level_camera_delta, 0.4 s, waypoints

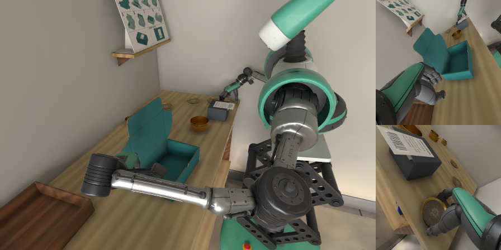R 264 613 1283, -4 100 0, -99 -4 -14, 84, tips 15 -5 124, 24 94 126, 6 93 125, -10 40 61, -21 40 55. L -155 439 420, -2 98 21, 7 21 -98, 26, tips 15 -26 124, 21 -68 126, 4 -67 125, -12 -68 121, -27 -69 109. Base. Camera 628, -1 52 85, 100 1 0

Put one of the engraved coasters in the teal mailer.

R499498499500500501484t500514502i499495501m500495500r500500497l500501497 L500500501500500500501t500500500i500500500m500500500r500501500l500501500 B500500500
